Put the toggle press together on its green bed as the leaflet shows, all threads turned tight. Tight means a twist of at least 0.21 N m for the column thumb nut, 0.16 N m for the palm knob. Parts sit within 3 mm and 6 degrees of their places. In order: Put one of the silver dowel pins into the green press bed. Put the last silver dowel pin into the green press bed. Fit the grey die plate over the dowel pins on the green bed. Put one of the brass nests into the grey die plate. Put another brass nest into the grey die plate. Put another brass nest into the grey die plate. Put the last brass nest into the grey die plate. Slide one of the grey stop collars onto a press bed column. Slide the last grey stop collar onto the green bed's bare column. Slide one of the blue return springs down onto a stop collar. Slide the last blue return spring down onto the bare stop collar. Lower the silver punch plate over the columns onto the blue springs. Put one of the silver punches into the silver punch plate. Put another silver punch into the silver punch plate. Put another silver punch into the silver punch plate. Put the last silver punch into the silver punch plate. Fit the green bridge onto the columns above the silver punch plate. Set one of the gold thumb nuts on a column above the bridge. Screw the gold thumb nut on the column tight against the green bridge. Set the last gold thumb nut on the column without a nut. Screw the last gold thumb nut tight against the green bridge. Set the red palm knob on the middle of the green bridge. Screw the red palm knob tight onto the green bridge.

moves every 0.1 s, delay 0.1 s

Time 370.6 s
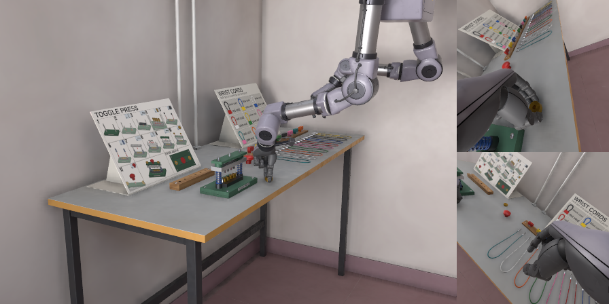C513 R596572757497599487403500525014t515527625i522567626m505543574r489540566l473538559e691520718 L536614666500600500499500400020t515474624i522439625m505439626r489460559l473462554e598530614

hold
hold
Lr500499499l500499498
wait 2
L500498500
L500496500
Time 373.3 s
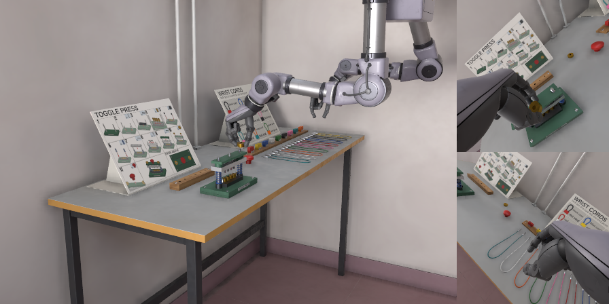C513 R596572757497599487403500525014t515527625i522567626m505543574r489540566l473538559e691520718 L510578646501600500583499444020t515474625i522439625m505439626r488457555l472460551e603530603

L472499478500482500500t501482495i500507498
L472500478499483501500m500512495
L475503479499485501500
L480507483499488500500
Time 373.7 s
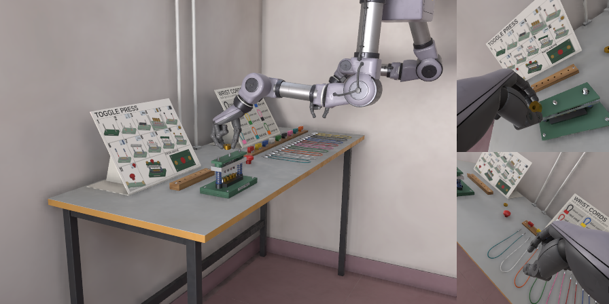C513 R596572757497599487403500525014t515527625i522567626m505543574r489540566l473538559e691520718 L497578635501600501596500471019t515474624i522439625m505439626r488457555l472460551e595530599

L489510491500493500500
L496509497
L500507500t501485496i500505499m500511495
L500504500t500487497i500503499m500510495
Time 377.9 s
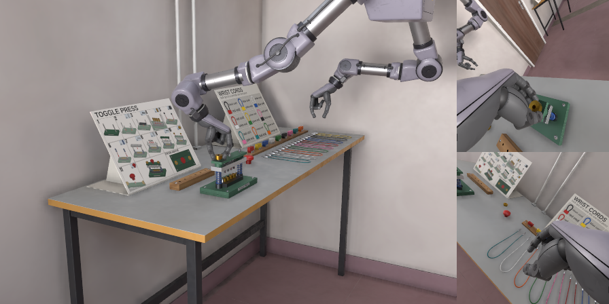C513 R595572757497599487403500525014t515527625i522567626m505543574r489540566l473538559e691520717 L492585630500600501404500473019t516473624i522439625m505439625r488457555l472460551e539505617

hold
L500500500499498500500t499487497i500505499m500510496
L499500501500495500500t500496499i500502500m500504499
L499500501500488500500t500501500i500499500m500499500
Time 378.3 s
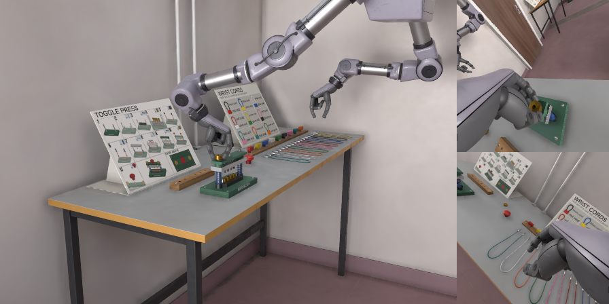C513 R595572757497599487403500525014t515527625i522567626m505543574r489540566l473538559e691520718 L492585630500600500404500474019t515473624i522439625m505439625r488457555l472460551e538504618

L499500501500479500500
L499501501500463501500t500501500i500499500
L499501500500450501500i500499500m500500499
L500500499500445500500t500503500i500499500m500497500
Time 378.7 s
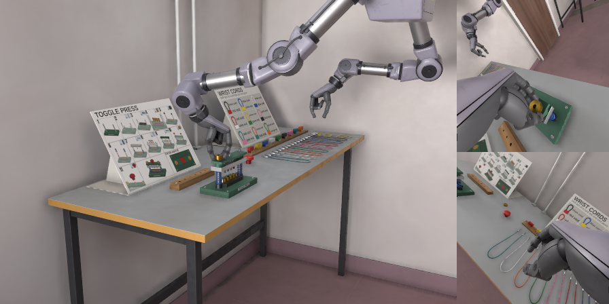C513 R595572757497599487403500525014t515527625i522567626m505543574r489540566l473538559e691520718 L492585631500600500417499444023t516475624i522436626m505437626r488457555l472460551e543510610

L500500499501444500500t500506500i501493499m500491500r500501503l500501502
L500500500502443500500i501491499m500490500r500501505l501502505
L501500500502443500500t500502500i501494500m500493500r500501506l501502506
L501500501501442501500t500499500m500498500r500501505l500501505
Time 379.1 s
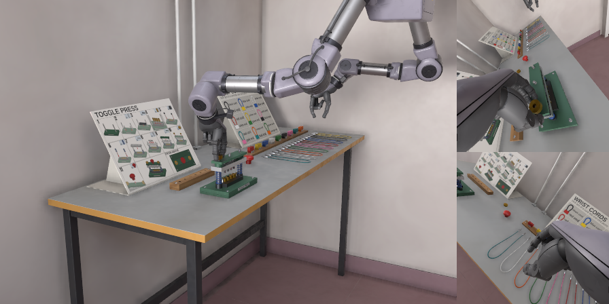C513 R595572757497599487403500525014t515527625i522567626m505543574r489540566l473538559e691520718 L491585630500600498474499404032t516478625i522432625m505432625r488458557l472461552e560520589

L500500501501444501500r500501505l500500504
L500500500501444501500i500501500r500501504
L499500500500444501500r500501503
L499500500499443501500
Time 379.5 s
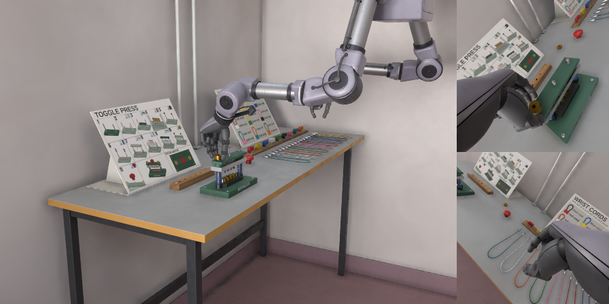C513 R596572757497599487403500525014t515527625i522567626m505543574r489540566l473538559e691520718 L491585630501600500563499422036t516479624i523428625m505428625r489459565l473462559e580526584

L500500501499443501500
L500501500499443501500
L500501500498442501500
L499500500498442501500
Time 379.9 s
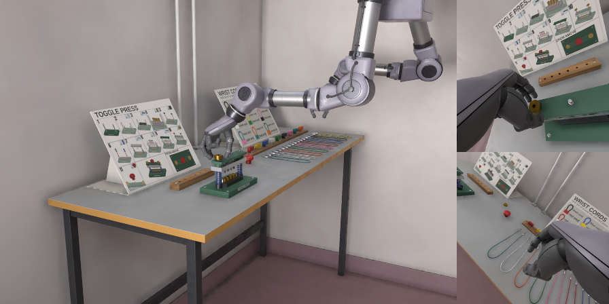C513 R596572757497599487403500525014t515527625i522567626m505543574r489540566l473538559e691520718 L491585630502600501600499493036t516479624i523428625m505428625r489460566l473462559e591530600

L499499501498443501500
L500499500498443500500
L500499500498443500500
L500499500499443499500
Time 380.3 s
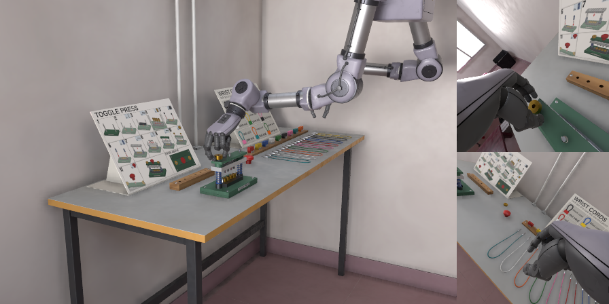C513 R596572757497599487403500525014t515527625i522567626m505543574r489540566l473538559e691520717 L491586630500600502571499570036t516479624i523428625m505428625r489460566l473462559e585528617

L500499500499444499500
L500499500499443499500
L500499500499443499500
L500498499499443498500
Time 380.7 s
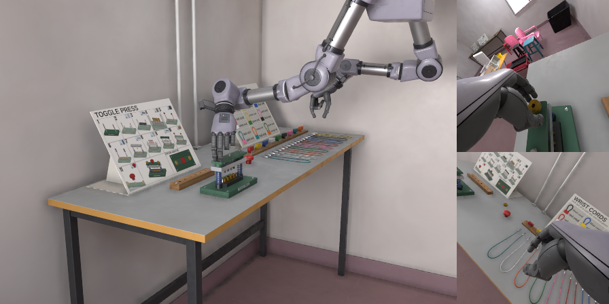C513 R596572757497599487403500525014t515527625i522567626m505543574r489540566l473538559e691520717 L491586630499600502496498600036t516479624i523428625m505428625r489460566l473462559e566520628

L500498499499445498500
L500498499499466498500
hold
L503500500500498499500
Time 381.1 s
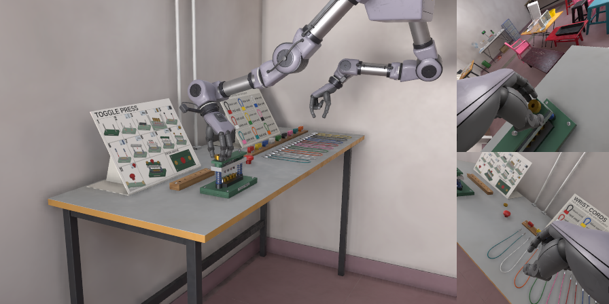C513 R595572757496599487403500525014t515527625i522567626m505543574r489540566l473538559e691520718 L491585630499600500432499574036t516479624i523428625m505428625r489460566l473462559e547508631

L501499500
hold
Lt499498500i500502500m500502500
L500500500500501500500t499495500i500505500m500505500
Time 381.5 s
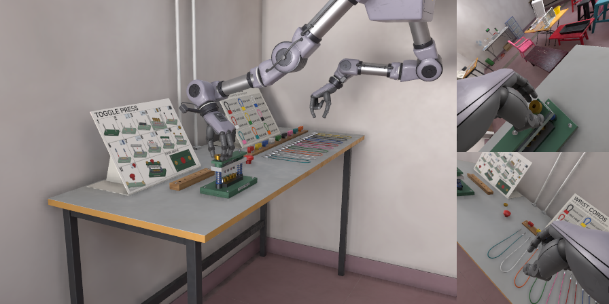C513 R596572757497599487403500525014t515527625i522567626m505543574r489540566l473538559e691520718 L492585630500600500431500572035t516478624i523428625m505428625r489460566l473462559e547508631

L500500500500502500500m500505500
L500500500500502500500t500495500i500505500m500505500
L500500500500502500500t500495500i500505500m500505500
L500500500500503500500t500499500i500501500m500501500
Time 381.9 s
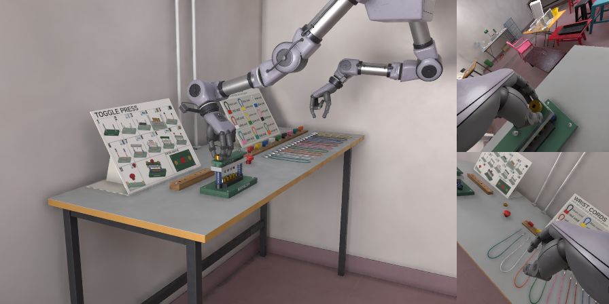C513 R596572757497599487403500525014t515527625i522567626m505543574r489540566l473538559e691520718 L492585630500600500433500574026t515474625i522433625m505433625r489460566l473462559e547508631

L500500500500503500500t501495498i500501499m500502499r500500499l500500499
L500501500500503500500t501488496i500504498m500504497r500500497l500500498
L500501500500505500500t502482495i499508498m500507497
L500500499500511500500r500500497l500500498
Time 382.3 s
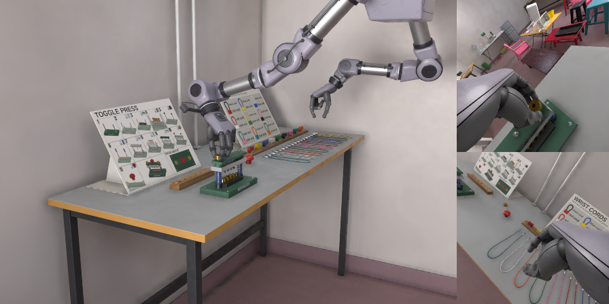C513 R596572757497599487403500525014t515527625i522567626m505543574r489540566l473538559e691520718 L491585630500600500436500577021t515472624i522435625m505436625r489460565l473462558e548509631

L500500499500520500500i499509498m500507498r500500497l500500498
L500500499500535500500t501484495l500500498
L500500500500548501500r500500497l500500498
L500500500500555501500r500499497l500500498
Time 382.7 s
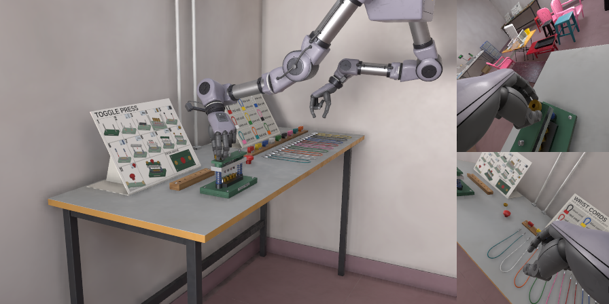C513 R595572757497599487403500525014t515527625i522567626m505543574r489540566l473538559e691520718 L491585630501600501471499596020t515471624i522435625m505437625r489460561l473462556e556514631

L500500500500557501500
L499500500500557501500r500499498l500499498
L499500500500557501500
L499500500500557501500r500499498l500499498
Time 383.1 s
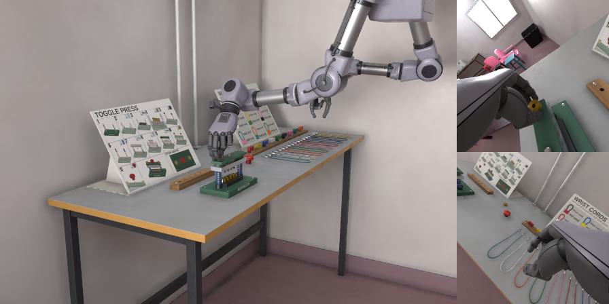C513 R596572757497599487403500525014t515527625i522567626m505543574r489540566l473538559e691520718 L491585630501600500550499587019t515471624i522435625m505437625r488459558l473461553e577525623

L499500500500558501500
L499500500501557501500
L499500500501556501500r500499499l500499499
L499500500501556501500
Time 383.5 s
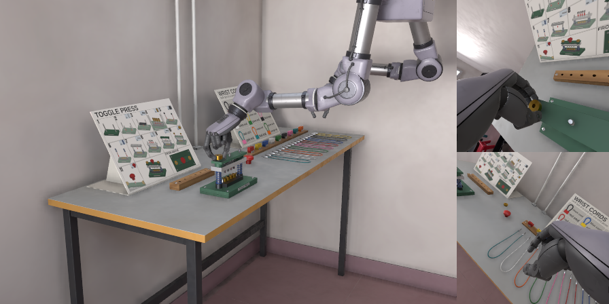C513 R596572757497599487403500525014t515527625i522567626m505543574r489540566l473538559e691520718 L491585630501600499598499520019t515471624i522436625m505437624r488458556l472461552e590530609

L499500500502556500500
L500500500502557500500
L500500501501556500500
L500500501501556500500
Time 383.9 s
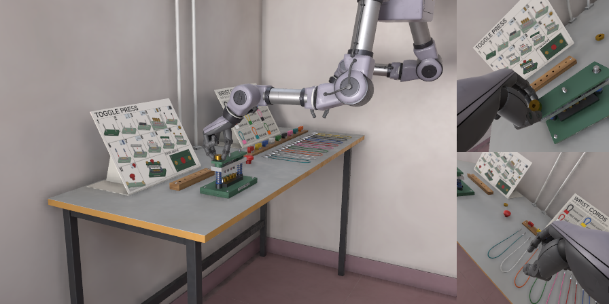C513 R596572756497599487403500525014t515527625i522567626m505543574r489540566l473538559e691520718 L492586630500600499582499442019t515471624i522436625m505437624r488457555l472460551e587529591

L500500501502557499500
L500500501502556498500
L500500501501556498500
L500500501501557499500
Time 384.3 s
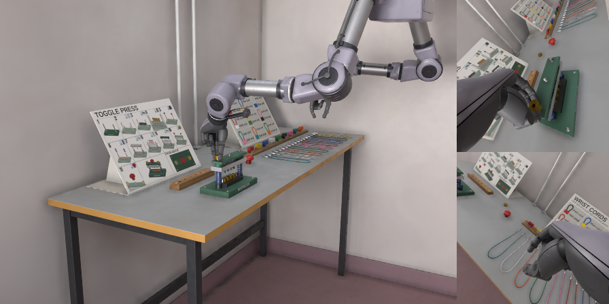C513 R595572756497599487403500525014t515527625i522567626m505543574r489540566l473538559e691520718 L492586630499600499513499401019t515471624i522436625m505437624r488457555l472460551e570523583

L500500501501557499500
L500500500501557499500
L500500501500558498500
L501500501499557499500
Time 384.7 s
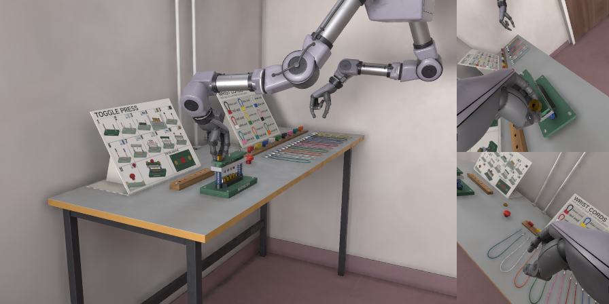C513 R595572757497599487403500525014t515527625i522567626m505543574r489540566l473538559e691520717 L491586630499600501436500423019t515470624i522435625m505437624r488457555l472460551e551516598

L501499501499554499500
L501499501499534499500
L501499501499514499500
hold
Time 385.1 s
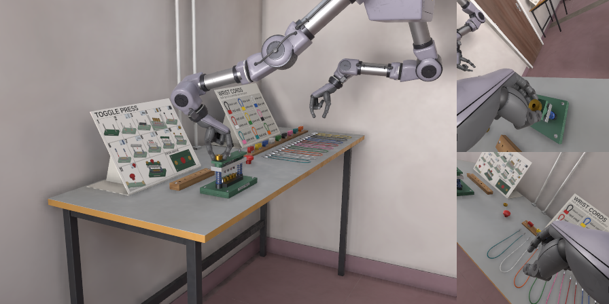C513 R595572757497599487403500525014t515527625i522567626m505543574r489540566l473538559e691520717 L491586630500600501403500474019t515471624i522435625m505437624r488457555l472460551e538504618

hold
L501500500500498499500t500488497i500507498m500504498
L501500500500494499500t500496499i500502499m500501499
L501500501500487500500t501500500i500499500m500499500
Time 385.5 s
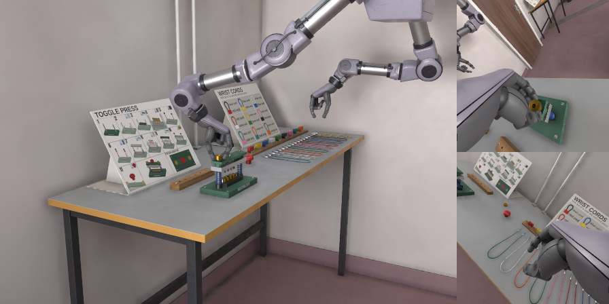C513 R595572757497599487403500525014t515527625i522567626m505543574r489540566l473538559e691520718 L492585630500600500404500473020t515471624i522436625m505437624r488457555l472460551e537503619

L501500501500478500500t501500500
L501500500500464500500t501500500i500499500m500499500
L500501499500450500500t500500499i500498500m500498500
L501501499500444500500t501502499i500496500m500496500
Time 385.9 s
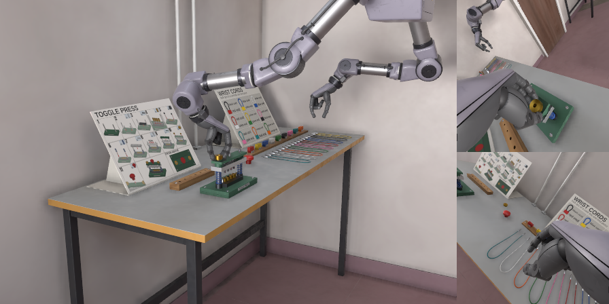C513 R595572757496599487403500525014t515527625i522567626m505543574r489540566l473538559e691520718 L491585630500600499422499437024t515474624i522434625m505436624r488457555l472460551e543510610

L501500501501442500500t500505499i501494500m500493500r500501503l500501502
L500499501502443500500t500505500i500496500m500493500r500501505l501502505
L500500500502442500500t500503501m500496501r500501506l501502506
L500500500501441501500i500499500r500501505l500501505
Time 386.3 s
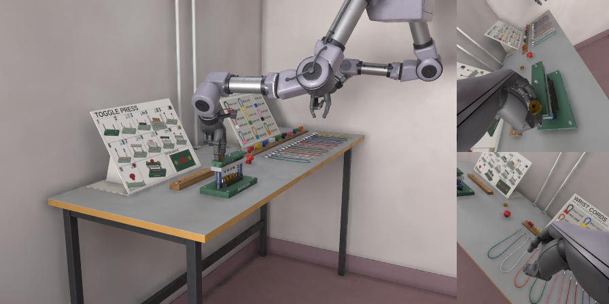C513 R596572757497599487403500525014t515527625i522567626m505543574r489540566l473538559e691520718 L492586630500600498483499401033t515477623i523429625m505429624r488458558l473461553e560520589

L500500501501443501500r500501505l500500503
L499499501501442501500r500501504l500500502
L499499501500442502500r500501503
L499500501500442502500
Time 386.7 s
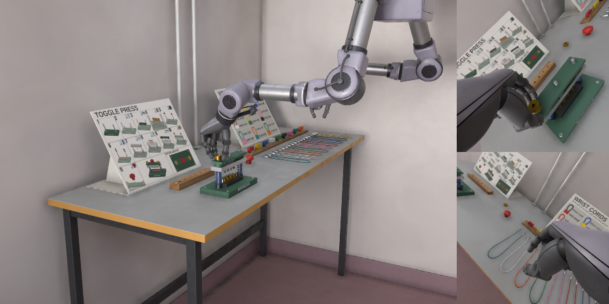C513 R596572756497599487403500525014t515527625i522567626m505543574r489540566l473538559e691520718 L492585630502600500570499429035t515478624i523428625m505428625r489459565l473462559e580526584

L499500501500442501500l500500501
L499500500499444501500
L498500500498443501500
L499500501499443501500
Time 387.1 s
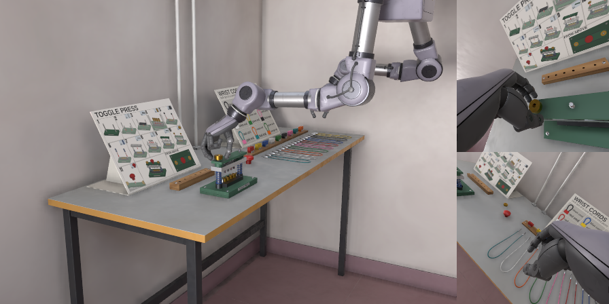C513 R596572757497599487403500525014t515527625i522567626m505543574r489540566l473538559e691520718 L492586630501600501600498505035t515478624i523428625m505428625r489460566l473462560e591530600

L499499501499443501500
L499499500498443500500
L499500501498444500500
L499499501499443500500
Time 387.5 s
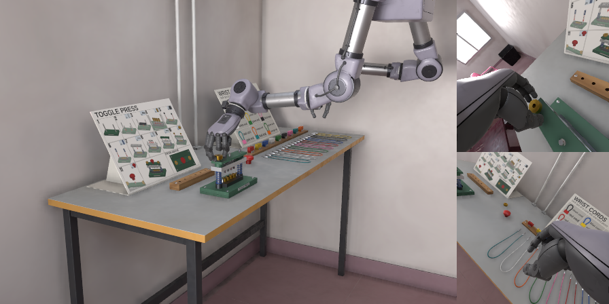C513 R596572757497599487403500525014t515527625i522567626m505543574r489540566l473538559e691520717 L492586630501600501572499570035t515478624i523428625m505428625r489460566l473462560e585528617

L499499500499442499500
L499499500499442499500
L499499500499443499500
L500499499499442499500
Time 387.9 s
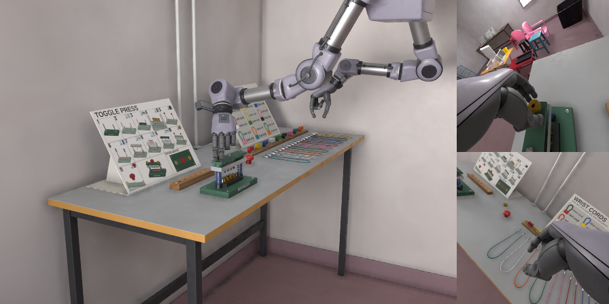C513 R595572757497599487403500525014t515527625i522567626m505543574r489540566l473538559e691520717 L491586630499600501486499599035t515478624i523428625m505428625r489460566l473462560e566520628

L500498499499447498500
L501497500500465498500
hold
L502500500500498499500
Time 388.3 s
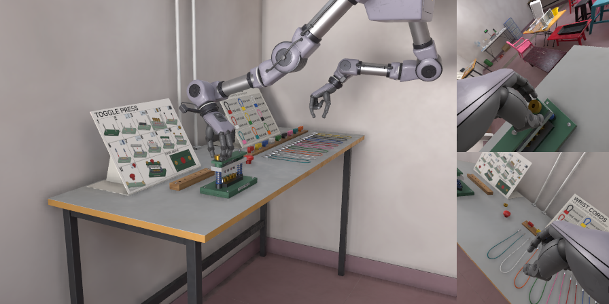C513 R595572757496599487403500525014t515527625i522567626m505543574r489540566l473538559e691520718 L491585630500600500431500573035t515478624i523428625m505428625r489460566l473462560e547508631

hold
hold
hold
hold
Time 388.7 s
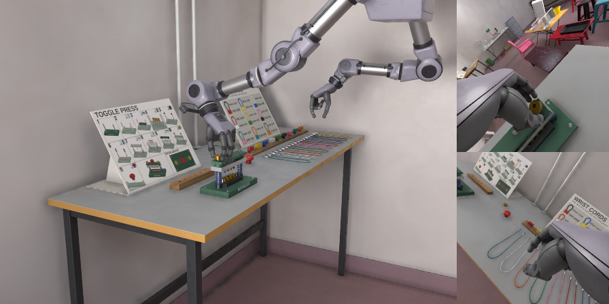C513 R595572757497599487403500525014t515527625i522567626m505543574r489540566l473538559e691520718 L492585630500600500431500572035t515478624i523428625m505428625r489460566l473462560e547507632

L499500500500501500500t500497500i500503500m500504500
L499500500500502500500t500495500i499506500m500505500
L500500500500502500500i500504500m500505500
L501500500500502500500t500496500i500504500m500505500
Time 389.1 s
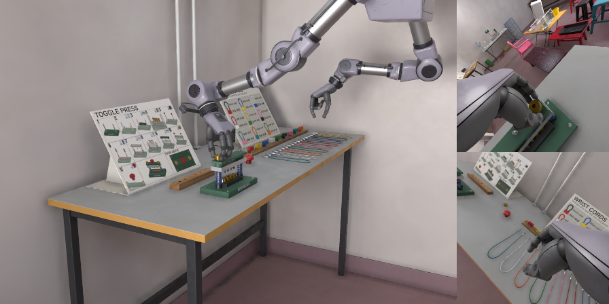C513 R595572757497599487403500525014t515527625i522567626m505543574r489540566l473538559e691520718 L491585630500600500432500573030t515476624i522431625m505431625r489460566l473462560e546507632

L500500500500502500500t500496500i500504500m500505500
L500500500500503500500t500501500m500503500
L500500500500504500500t500496499i500501500m500501499
L500501500500505500500t501489497i500503499m500505498r500500498l500500498
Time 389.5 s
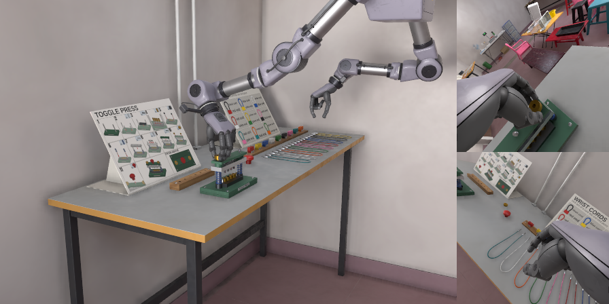C513 R595572757497599487403500525014t515527625i522567626m505543574r489540566l473538559e691520718 L492585630501600500435500576023t515474625i522435625m505436626r489460566l473462560e547508632

L500501500500511500500t501482495i500506498m500507497r500500497
L500500499500520500500t501483495m500508497l500500497
L500500499500535501500t501483495i499508498m500509497r500500497
L500500500500548501500r500500497l500500498
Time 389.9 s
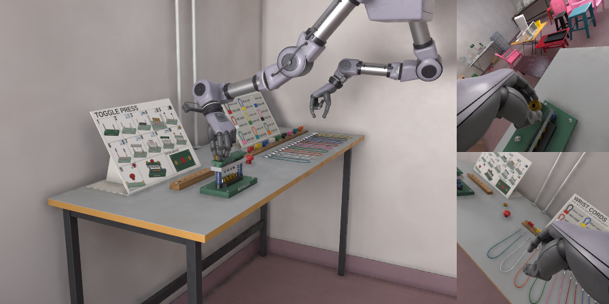C513 R596572757497599487403500525014t515527625i522567626m505543574r489540566l473538559e691520718 L491585630501600500454500589020t516471624i522436625m505436625r489460563l473462557e552511631

L500500500500555501500t501483495m500509496l500500498
L500500500500557500500r500500497l500500498
L500500500500557501500
L500500500500557501500i500506498m500508497r500499497l500499498
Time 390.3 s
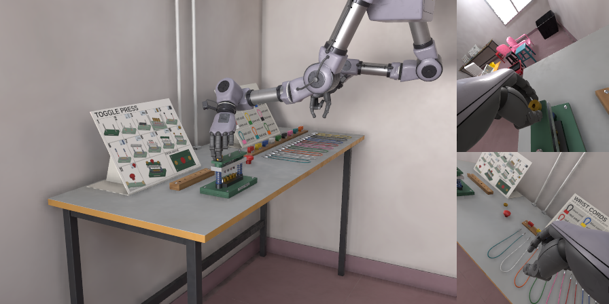C513 R596572757497599487403500525014t515527625i522567626m505543574r489540566l473538559e691520718 L491586630501600500531499595019t516471624i522437625m505437625r489460560l473462555e571523626

L500500500500557501500
L500500500500557501500t500484495r500499498l500499498
L500500500501558501500
L499500500501556501500
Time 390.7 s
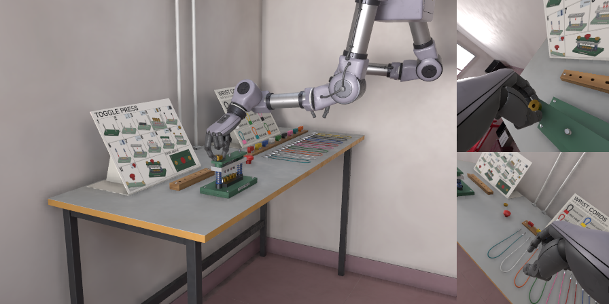C513 R596572757497599487403500525014t515527625i522567626m505543574r489540566l473538559e691520718 L491586631501600499591499541019t516471624i522436625m505437625r488459557l473461553e588529613

L499500500501557501500r500498499l500499499
L499500500501556500500
L499500500501557500500t501483495l500499499
L500500500502556500500
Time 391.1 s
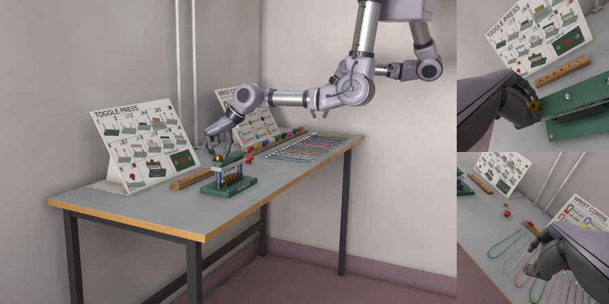C513 R596572757497599487403500525014t515527625i522567626m505543574r489540566l473538559e691520718 L492586631501600498592499461019t515471624i522437625m505437625r488457556l472460552e590529596

L500500500502557500500
L499500500501557499500
L499500500501557499500
L500500501502556499500
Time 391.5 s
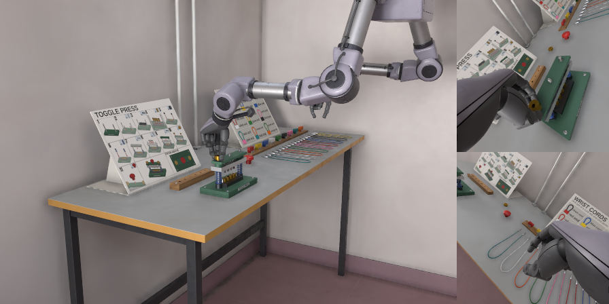C513 R596572756497599487403500525014t515527625i522567626m505543574r489540566l473538559e691520718 L492586630499600498533498406019t516471624i522437625m505437625r488457556l472460551e575524583

L500500501501557499500
L499500501501557498500
L500500501500557498500
L500500501500556499500
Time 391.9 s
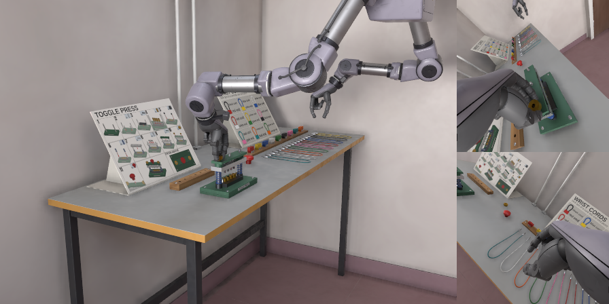C513 R596572756497599487403500525014t515527625i522567626m505543574r489540566l473538559e691520717 L492586630499600500461499408019t516471624i522437625m505437625r488457556l472460551e555518593

L500500501500557499500
L500499501499553499500
L501499501499534499500
Lt499484495i500507498m500509497
